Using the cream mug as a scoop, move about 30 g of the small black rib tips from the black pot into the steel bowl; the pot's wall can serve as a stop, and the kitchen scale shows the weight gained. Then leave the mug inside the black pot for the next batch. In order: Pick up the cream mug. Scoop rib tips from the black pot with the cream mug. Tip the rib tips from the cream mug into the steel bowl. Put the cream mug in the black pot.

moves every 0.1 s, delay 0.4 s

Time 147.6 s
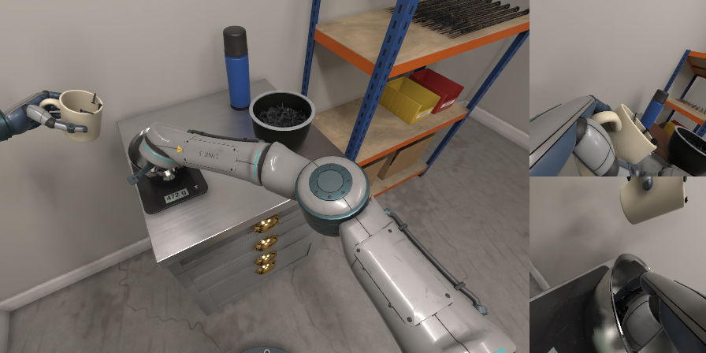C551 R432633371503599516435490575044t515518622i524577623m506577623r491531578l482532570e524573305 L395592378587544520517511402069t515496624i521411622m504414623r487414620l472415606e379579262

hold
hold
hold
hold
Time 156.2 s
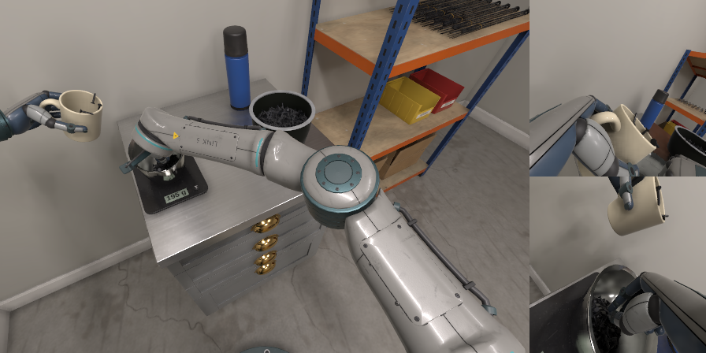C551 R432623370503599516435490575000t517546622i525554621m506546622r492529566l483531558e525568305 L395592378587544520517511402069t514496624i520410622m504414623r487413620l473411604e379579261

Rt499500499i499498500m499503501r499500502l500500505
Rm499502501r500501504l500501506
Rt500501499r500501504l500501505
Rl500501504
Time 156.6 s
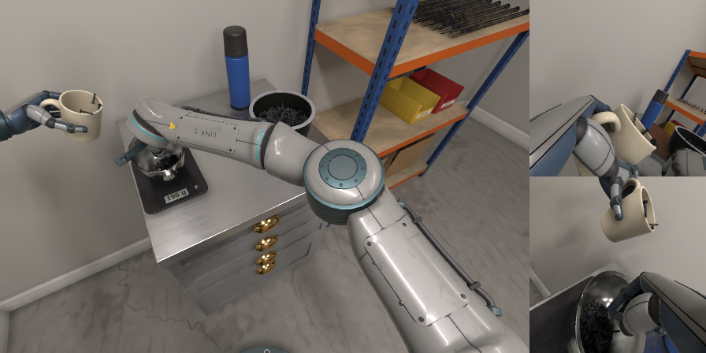C551 R432618370503599516435490575000t517546622i525554621m506548622r492529567l483531559e525565305 L395592378587544520517511402069t514496624i520410622m504414623r487413620l473411604e379579261

hold
Rt500503498r500500499l501500501
Rr500499498l501500500
Rt500501499i500499500m500503501
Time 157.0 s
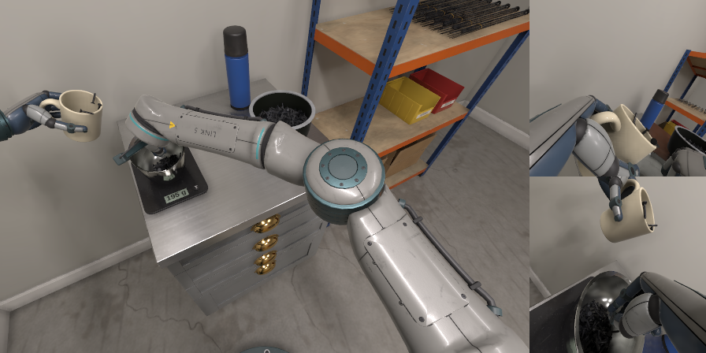C551 R432618370503599516435490575000t517545621i524554621m505548622r492530573l482531564e525565305 L395592378587544520517511402069t515496624i520410622m504414623r487413620l472411604e379579261

R501500500t499490502i502509502m501513503r499500500l500500502
R501501500500501500500t499473502i502522503m500526503r500501503
R501502501501501499500t499467501i502527502m500533501l499502504
R501503501501501499500t500473500i500519501m500523499r500501503l500502504
R501504500501501499500t500486498i498513499m500514498r500501503l500501502
R501505500501501498500t500495499i497506499m501505499l500500502
R502506501502502498500
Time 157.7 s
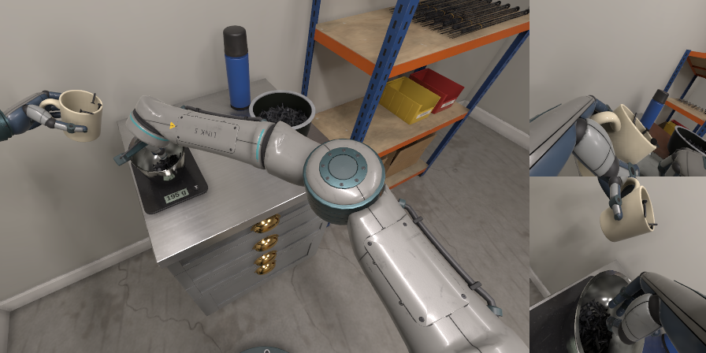C551 R433618371503599516435490575021t516530623i526567623m505566625r492531574l482531566e525565305 L395592378587544520517511402069t515496624i520410622m504414623r487413620l472411604e379579261

R502506502502502498500t499500501i499501500m501500500l500500502
R501506501501502498500t499500500
R502506501501502498500
R502506501502501498500
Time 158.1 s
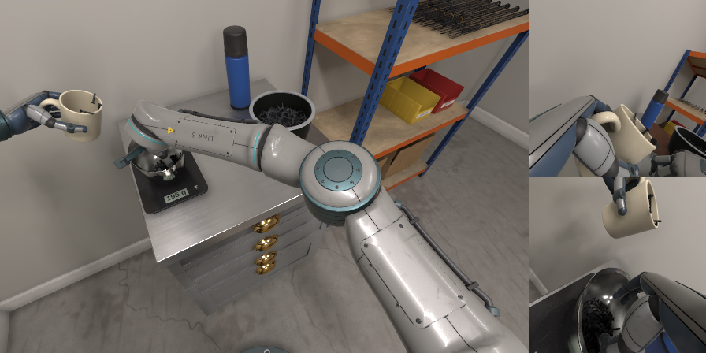C551 R433620371506598518436490576058t516511622i524584623m506585623r492532578l482532569e524565304 L395592378587544520517511402069t515496624i520410622m504414623r487413620l472411604e379579261

R502506501502501498500
R502506501502502498500
R502506501502502498500
R501505500501502498500
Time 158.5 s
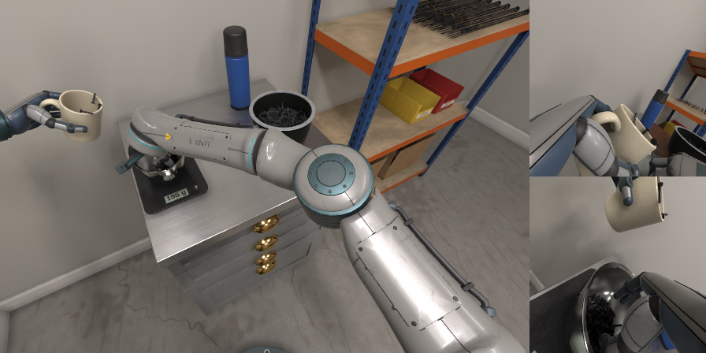C551 R434623372509598520438490578058t515511622i524584623m506584623r492532578l482532570e522566304 L395592378587544520517511402069t515496624i520410622m504414623r487413620l472411604e379579261

R501505500501501498500 Lt507446481m500519497l500499500
R501504501501501499500
R501503501
R501501500 Lt505446481m501518497l500501500
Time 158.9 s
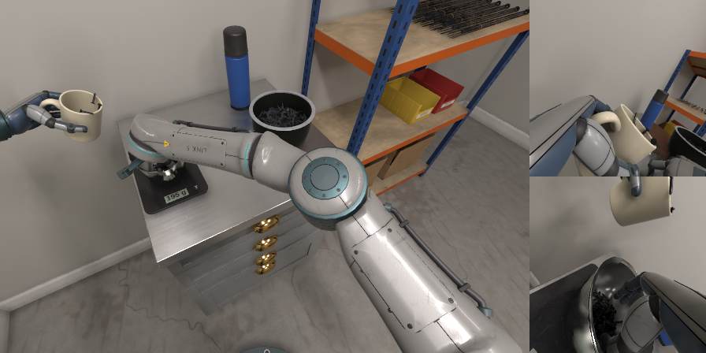C551 R435626372513597522440490579058t515511622i524584623m506584623r492532578l482532570e521566303 L395592378587544520517511402069t515496624i520410622m504414623r487413620l472411604e379579261

hold
hold
Lt504446481i501530499l500498499
R500500500
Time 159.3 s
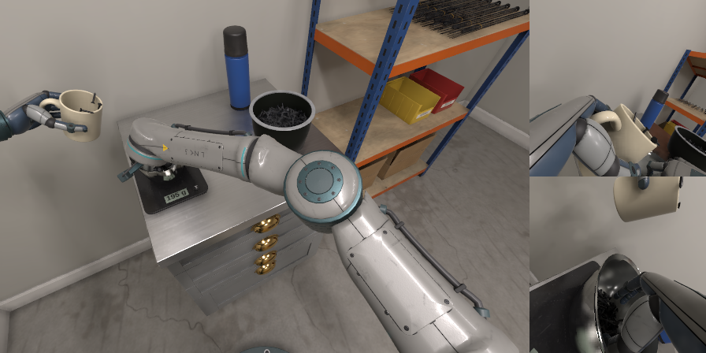C551 R435628373514596523441490580058t515511622i524584623m506584623r492532578l482532570e520567303 L395592378587544520517511402069t517496624i520410622m503414623r487414620l472410604e379579261

R500503500 Ll500496499
R500505499 Lt504446481l500496499
R500505500
R500505500 Ll500501500
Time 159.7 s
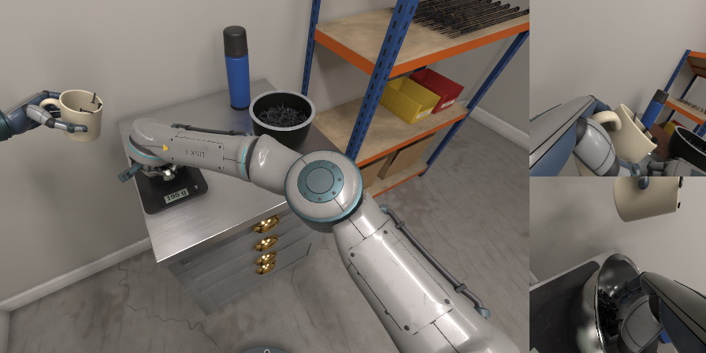C551 R435628373514596523441490580058t515511622i524584623m506584623r492532578l482532570e520567303 L395592378587544520517511402069t517496624i520410622m503414623r487414620l472410604e379579261

R500506500
R500506499e500506501
R501506499501500499500e501510502 Lt504446481l500497499
R501505500
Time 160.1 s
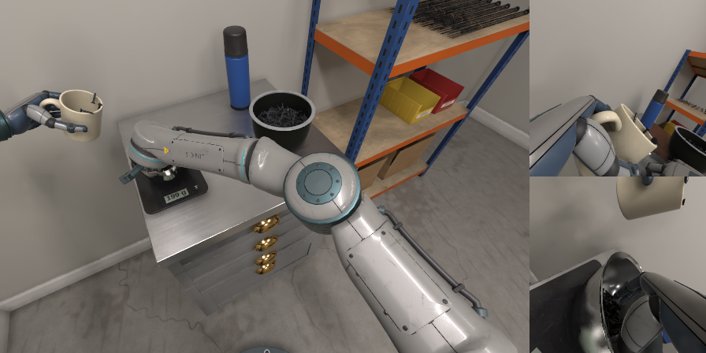C551 R435630373514596523441490580059t515511622i524584623m506584623r492532578l482532570e520568303 L395592378587544520517511402069t516496624i521410622m503414623r487413620l472406602e379579261

R501504500500500500500
hold
R500501500t501498501 Ll500502501
Rt501497501
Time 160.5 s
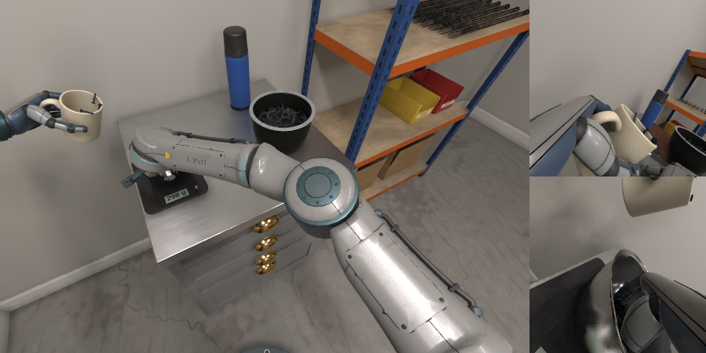C551 R435632373515596523441490580057t515512621i524584623m506584623r492532578l482532570e520571303 L395592378587544520517511402069t516496624i521410622m503414623r487413620l472406602e379579261

hold
Rt501496501 Ll500502501
hold
Rt501508500i500492500m500489500
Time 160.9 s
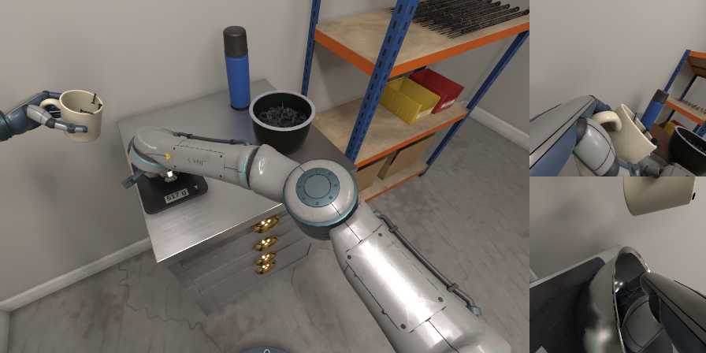C551 R435632373515596523441490580056t514513622i524584623m506584623r492532578l482532570e520572303 L395592378587544520517511402069t516496624i521410622m503414623r487413620l472406602e379579261

Rt500510500i500490500m500488500 Ll500502501
Rt500510500m500488500
Ri500493500m500487500
Rt500503500i500485499m500487500 Ll500502501
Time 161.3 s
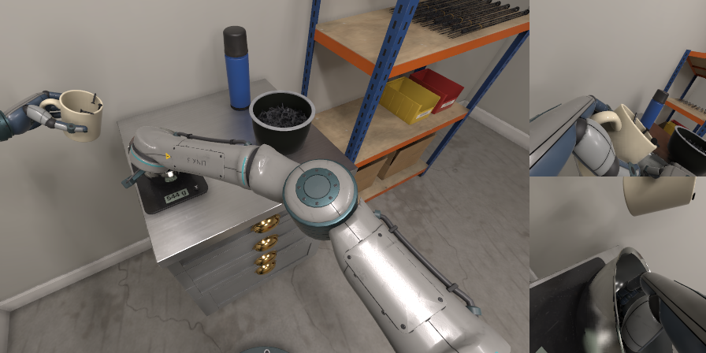C551 R435632373515596523441490580056t515513622i524584623m506584623r492532578l482532570e519572303 L395592378587544520517511402069t516496624i521410622m503414623r487413620l472408603e379579261

Rt500503499m500494499
Rt500509500i500492500m500495500
Rt500508500i500497500m500499500 Ll500502501
Rt501504499i499500500m500496499r500499499l501500500
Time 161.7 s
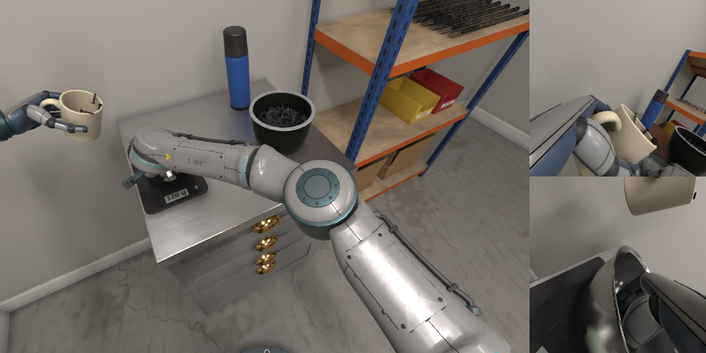C551 R435633373515596523441490580033t515523622i524573623m506568623r492532578l482532570e520572303 L395592378587544520517511402069t516496624i521410622m503414623r487413620l472410604e379579261

Rt501508497i499494499m500491498r500499496l501499497
Rt501510496i499492498m499489497l502499496 Ll500502501
Rr500499496
Rt500507498i499495499r500499496l502500496
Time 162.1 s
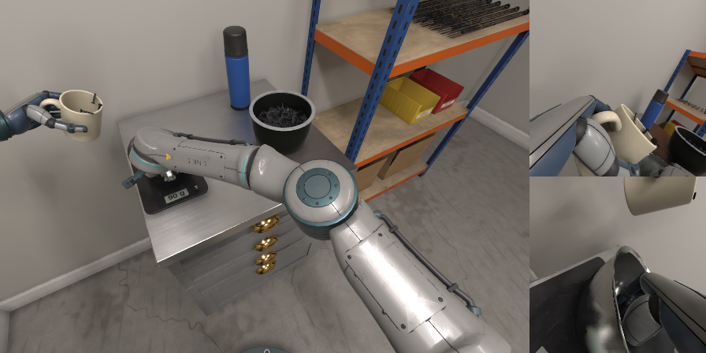C551 R435633373515596523441490580017t515530622i524562623m506562623r492532578l482532570e520572303 L395592378587544520517511402069t516496624i521410622m503414623r487413620l472412605e379579261

Rt499496503i501505501m501508502r499501503l499501504 Ll500502501
Rt500496502m501503501r499501503
Rt499495503m501509502
R501501499m500504501r500500501
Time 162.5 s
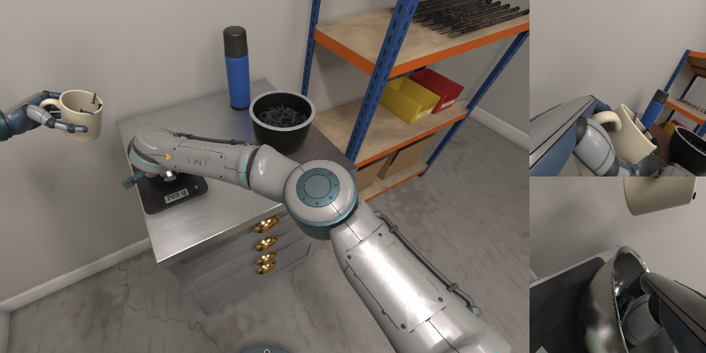C551 R435633373515596523441490580001t516538619i523556621m506552621r492531575l483531566e520572303 L395592378587544520517511402069t516496624i521410622m503414623r487413620l472414605e379579261

hold
R501501499
R501501499
R501501499
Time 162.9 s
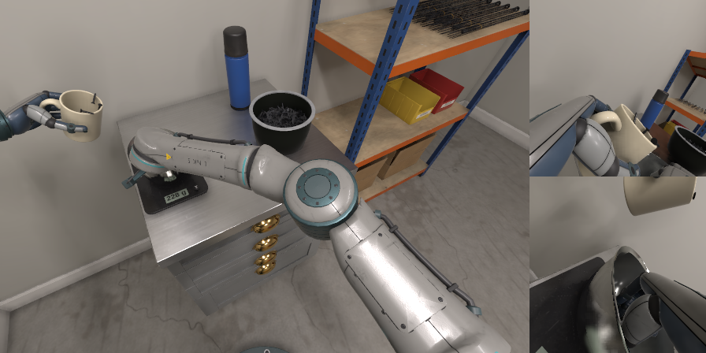C551 R435633373515596523441490580010t515535621i524560622m507558622r491532578l482532570e520572303 L395592378587544520517511402069t516496624i521410622m503414623r487413620l472415605e379579261

R501501499
R501502498t501500501
R501502498
R501502499
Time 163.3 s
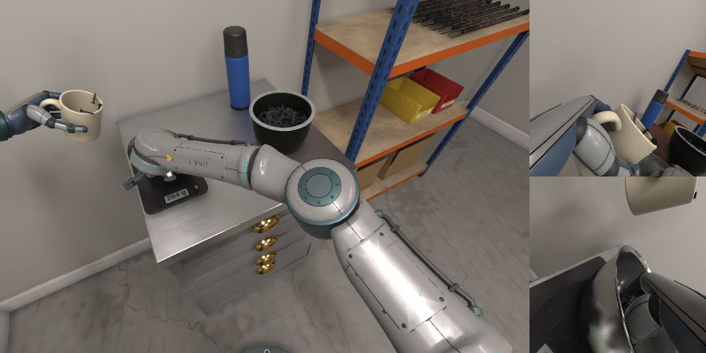C551 R436633372515596523441490580011t515534622i524561623m506560623r491531578l481532570e520572303 L395592378587544520517511402069t516496624i521410622m503414623r487413620l472415605e379579261

R501502499t501499500
hold
hold
Rt500497500i499499500
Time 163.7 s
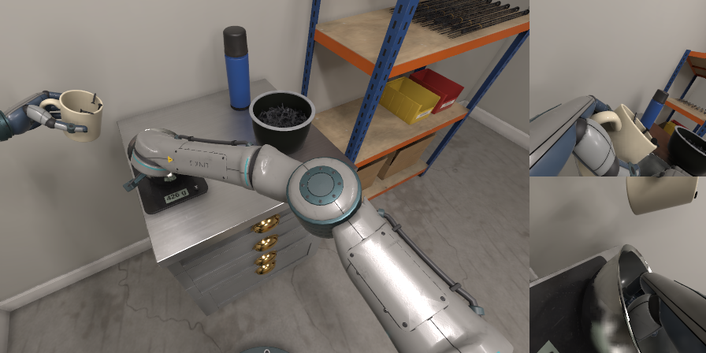C551 R436634372515596524441490580010t515535622i524561623m506561623r491531578l481532570e521572304 L395592378587544520517511402069t516496624i521410622m503414623r487413620l472415605e379579261

Lt503446482i499530499l501502500
hold
Rt501497501
Ll500497499
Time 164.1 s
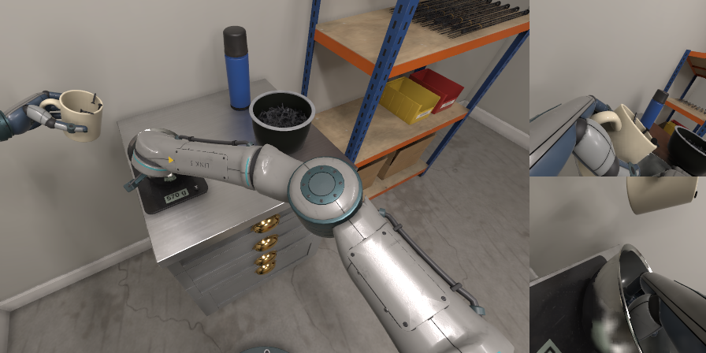C551 R436634372515596523441490580010t515536622i524561623m506561623r491531578l481532570e521571304 L395592378587544520517511402069t516496624i521410622m503414623r487413620l472415605e379579261

Ll500496499
Ri501500500
hold
Rt500497501
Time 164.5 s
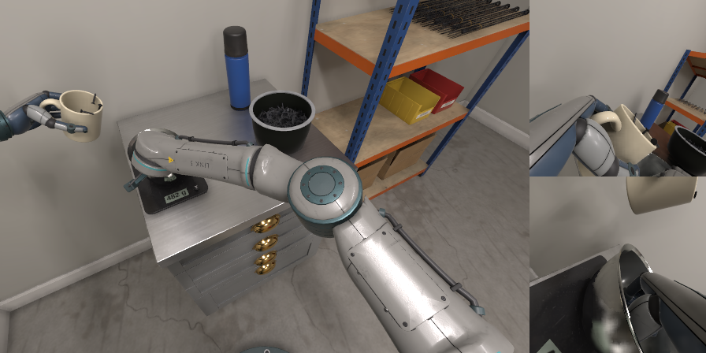C551 R436634372515596523441490580010t515535621i523560622m506561623r491531578l481532570e521572304 L395592378587544520517511402069t515496624i520410622m503414623r487413620l472415605e379579261

hold
Rt500496502 Lt506446482
hold
hold
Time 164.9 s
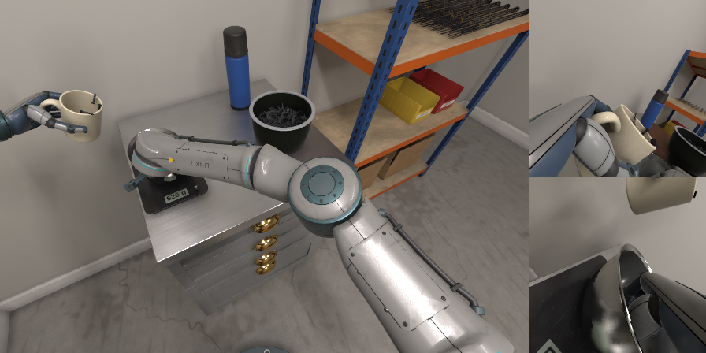C551 R436634372515596523441490580010t515535622i524561623m506561623r491531578l482532570e521572304 L395592378587544520517511402069t514496624i520410622m503414623r487413620l472411604e379579261

hold
hold
Ri499500500
hold
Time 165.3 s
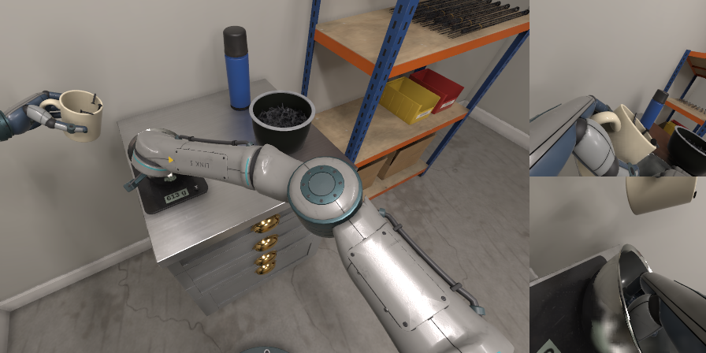C551 R436634372515596524441490580011t515535622i524561623m506561623r491531578l482532570e521571304 L395592378587544520517511402069t515496624i520410622m503414623r487413620l472411604e379579262

Rt501496501
hold
hold
hold
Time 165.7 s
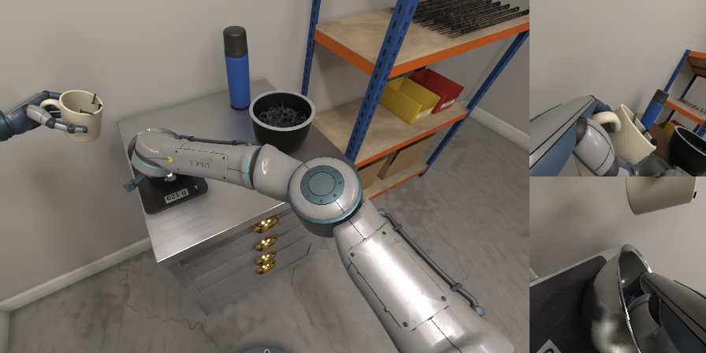C551 R436634372515596523441490580011t515535622i524561623m506561623r491531578l482532570e521571304 L395592378587544520517511402069t515496624i520410622m503414623r487413620l472411604e379579261

hold
Ri501499500
Rt501496500
hold
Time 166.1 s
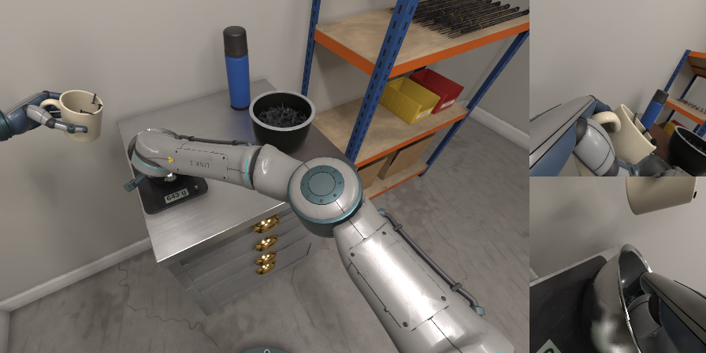C551 R436634372515596523441490580011t515535622i523561623m506561623r491531578l482532570e521571304 L395592378587544520517511402069t515496624i520410622m503414623r487413620l472411604e379579261

hold
hold
hold
hold
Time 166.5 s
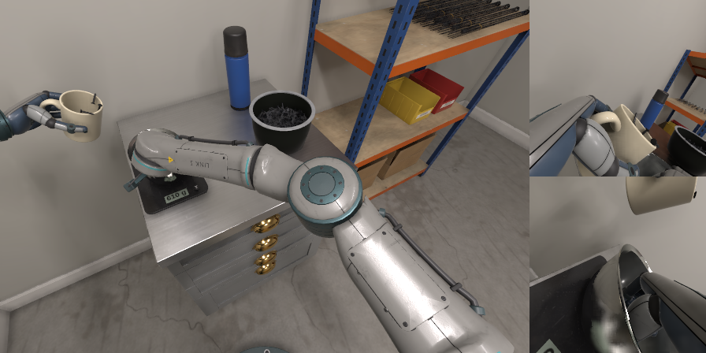C551 R436634372515596523441490580011t515534622i524560622m506561623r491531578l482532570e521571304 L395592378587544520517511402069t515496624i520410622m503414623r487413620l472411604e379579261

Rt500498501i499500500
hold
hold
Lt507446482r500505499
